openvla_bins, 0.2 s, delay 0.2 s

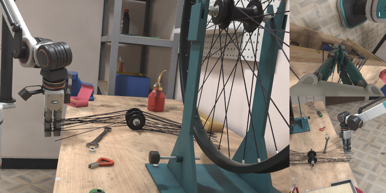R -291 104 967, -17 86 48, -30 -51 80, 5. Camera 275, 10 -98 -15

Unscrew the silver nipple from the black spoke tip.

127 128 129 58 139 110 0
